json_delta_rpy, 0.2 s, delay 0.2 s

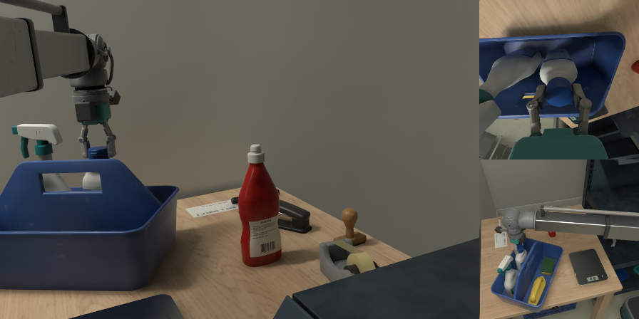R 380 932 210, 0 0 -100, 85 -52 0, 39. Camera 282 -23 400, 38 90 -24, 91 -40 -7

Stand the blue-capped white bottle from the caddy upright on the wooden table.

{"arm": {"position": {"x": 0.7, "y": 0.5, "z": 21.1}, "grip": 0.42}}
